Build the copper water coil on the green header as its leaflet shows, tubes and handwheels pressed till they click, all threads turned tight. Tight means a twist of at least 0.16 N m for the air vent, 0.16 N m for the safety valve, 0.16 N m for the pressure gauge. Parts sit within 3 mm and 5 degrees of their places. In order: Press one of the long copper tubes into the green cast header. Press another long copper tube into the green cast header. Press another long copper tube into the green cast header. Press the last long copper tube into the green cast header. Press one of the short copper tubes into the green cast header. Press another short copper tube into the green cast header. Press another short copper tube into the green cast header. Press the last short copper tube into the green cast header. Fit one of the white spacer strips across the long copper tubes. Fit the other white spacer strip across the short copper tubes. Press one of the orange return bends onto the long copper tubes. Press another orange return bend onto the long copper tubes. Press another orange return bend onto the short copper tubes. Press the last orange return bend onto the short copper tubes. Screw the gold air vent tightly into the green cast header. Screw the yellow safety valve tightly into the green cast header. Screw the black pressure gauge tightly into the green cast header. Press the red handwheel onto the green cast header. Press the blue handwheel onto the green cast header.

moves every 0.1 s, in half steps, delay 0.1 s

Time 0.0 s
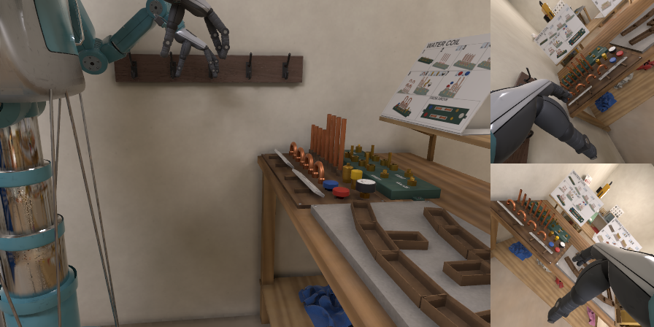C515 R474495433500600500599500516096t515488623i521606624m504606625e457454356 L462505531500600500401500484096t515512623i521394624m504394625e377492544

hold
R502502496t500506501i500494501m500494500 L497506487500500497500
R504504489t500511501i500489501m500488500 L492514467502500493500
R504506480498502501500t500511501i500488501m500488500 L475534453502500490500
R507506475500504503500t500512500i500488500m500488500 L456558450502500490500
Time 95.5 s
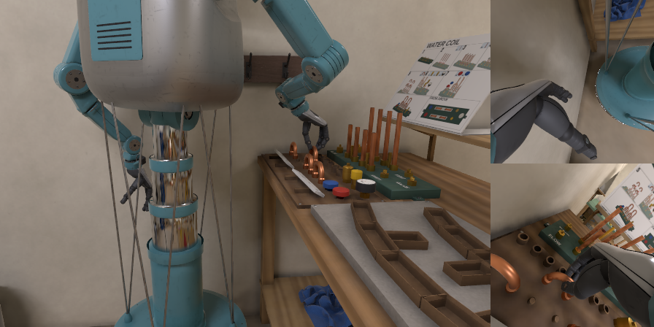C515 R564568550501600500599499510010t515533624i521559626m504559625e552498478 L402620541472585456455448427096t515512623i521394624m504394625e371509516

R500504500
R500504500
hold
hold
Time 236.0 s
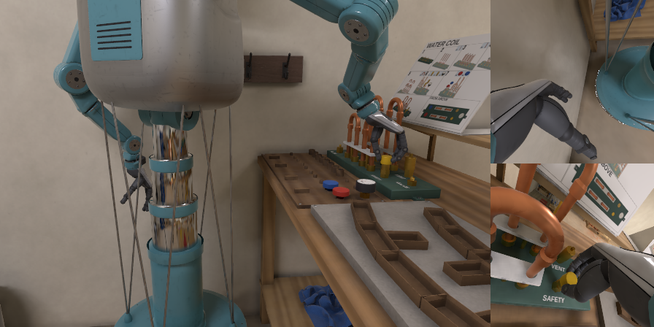C515 R604563491500600500595500469021t513529624i521565624m504566625e563476438 L402620541472585456455448428096t515512623i521394624m504394625e371509516

R499500498500512500500
R500500500500524500500
R500500500500532500500
R499500498500532500500
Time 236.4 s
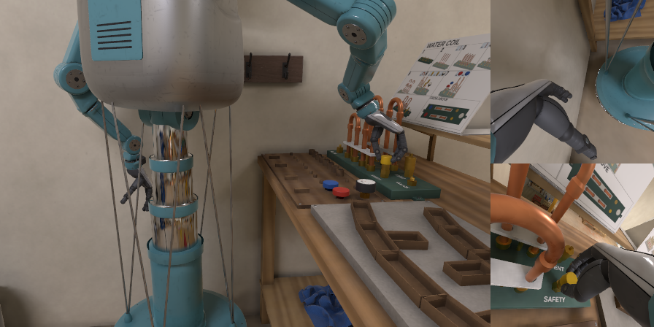C515 R604563491500600501591500459021t514530624i521565624m504566625e563477440 L402620541472585456455448427096t515512623i521394624m504394625e371509516

R499500498500522500500
hold
Rt510531487
hold
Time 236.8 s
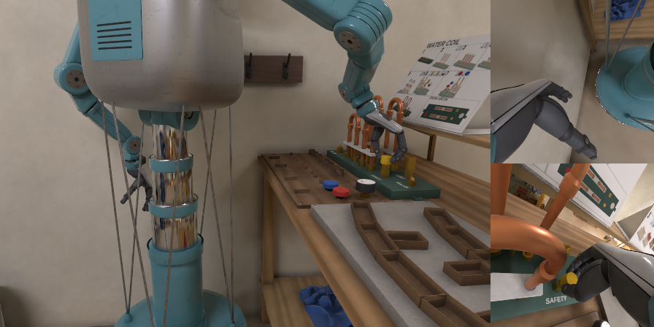C515 R604563491501600501586500449021t514530624i521564624m504566625e562480442 L402620541472585456455448427096t515512623i521394624m504394625e371509516

hold
R497500497500488500500t506518495i499490497m500493498
R498500494500476500500t500502500i500499500m500499500
R498500494500470500500t499499500i500501500m500501500
R499500493498466501500t499499500i500501500m500502500
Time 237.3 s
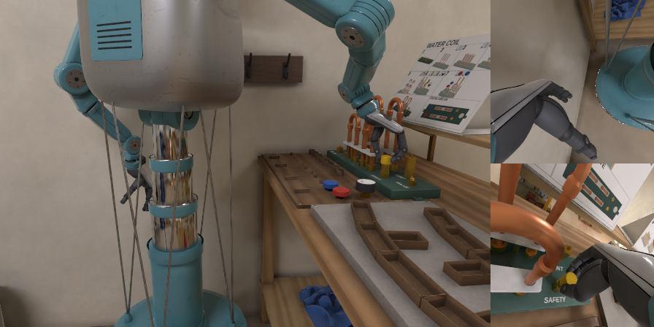C515 R604563491501600501591500459023t515528624i521566625m503566625e563479440 L402620541472585456455448428096t515512623i521394624m504394625e371509516

R500502494498444501500t498499500i500501500m500503500
R500502497500420500500t499499499i500502500m500503500
R499500498500408500500t499492499i500509500m500508500
R497496500500410500500t500491499i500509500m501506500
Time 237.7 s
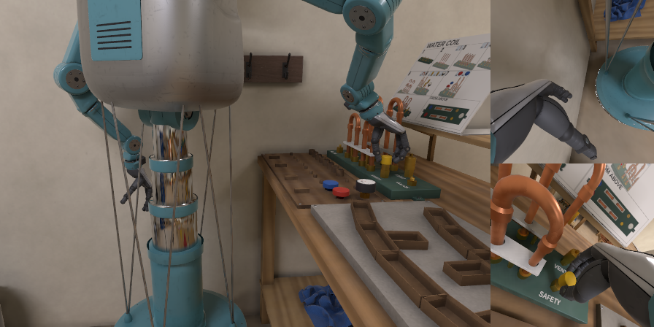C515 R604563490500600500600500501029t514525624i521568625m503570625e564471435 L402620541472585456455448428096t515512623i521394624m504394625e371509516

R496480498501440502500t501493500i500506500
R493464492t501497501
R482460479501494502500t501494501i500506500m500506500
R467468462500496500500t501491500i500509500m500510500
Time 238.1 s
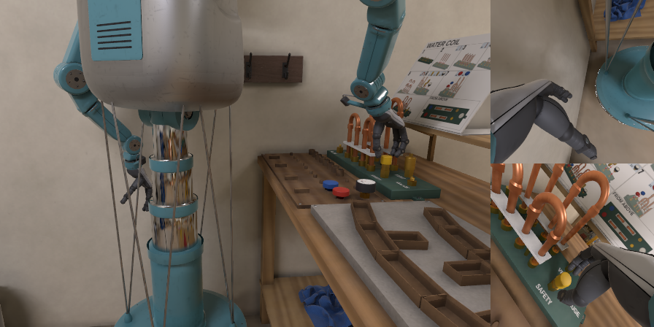C515 R603558489500600501594500535044t515517624i521576625m504575625e567459432 L402620541472585456455448427096t515512623i521394624m504394625e371509516

R452492446500492500500
R445514434500488500500t500495500
R441530430500488500500
R441536430498490501500
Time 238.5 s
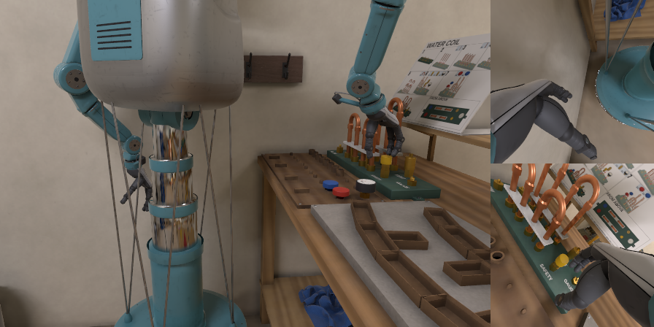C515 R593558477501600500591499542061t515508624i521584625m504585625e569447431 L402620541472585456455448427096t515512623i521394624m504394625e371509516

R443538433498490501500
R449534439500490500500
R458528452500492500500
R470520465
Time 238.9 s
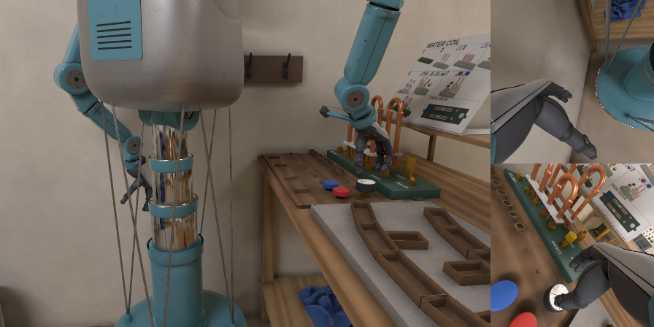C515 R582565463500600500588500548062t515508624i521585625m504585625e568449429 L402620541472585456455448427096t515512623i521394624m504394625e371509516

R485510483500498500500
R495504494
hold
hold
R503516500
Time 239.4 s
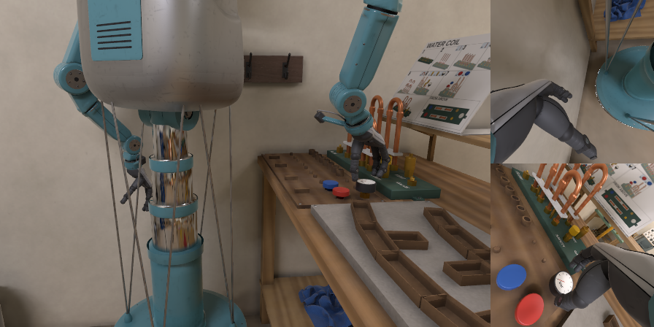C515 R579567460500600500587500549062t515508624i521585625m504585625e567451428 L402620541472585456455448427096t515512623i521394624m504394625e371509516

R503532500498498501500t500504500i500497500m500497500
R500532500t500510500i500491500m500492500
R500522500t500513500i500487500m500488500
R500512500t500501500i500499500m500499500
